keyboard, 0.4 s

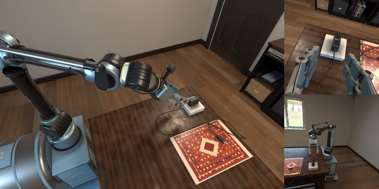R 145 491 451, 64 71 29, 41 0 -91, 60. Camera 599, -2 72 69, 100 3 0

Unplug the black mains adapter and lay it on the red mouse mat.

> d7 f4 w1
